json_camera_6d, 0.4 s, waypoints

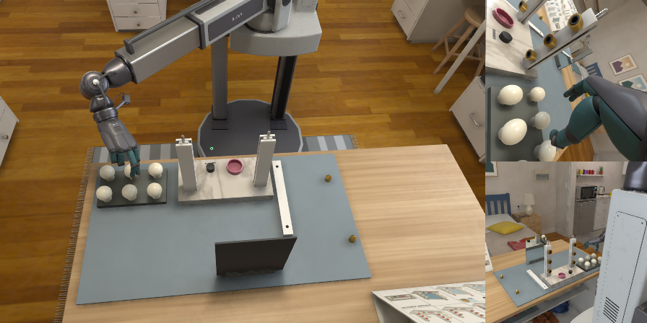R -334 9 960, -15 81 56, 75 47 -47, 71, tips 15 5 122, 24 91 123, 6 91 123, -8 32 78, -18 32 70. Base. Camera 973, 5 -56 -83
{"arm": {"position": [-0.334, 0.009, 0.960], "rotation": [0.648, -0.346, 0.679, 0.746, 0.469, -0.473], "gripper": 0.071, "thumb": [0.015, 0.005, 0.122], "index": [0.024, 0.091, 0.123], "middle": [0.006, 0.091, 0.123], "ring": [-0.008, 0.032, 0.078], "little": [-0.018, 0.032, 0.070]}, "base": [0.000, 0.000, 0.000]}

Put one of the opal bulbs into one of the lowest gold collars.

{"arm": {"position": [-0.399, 0.046, 0.952], "rotation": [0.916, -0.236, 0.324, 0.377, 0.780, -0.499], "gripper": 0.071, "thumb": [0.015, 0.005, 0.122], "index": [0.024, 0.091, 0.123], "middle": [0.006, 0.091, 0.123], "ring": [-0.008, 0.032, 0.078], "little": [-0.018, 0.032, 0.070]}, "base": [0.000, 0.000, 0.000]}
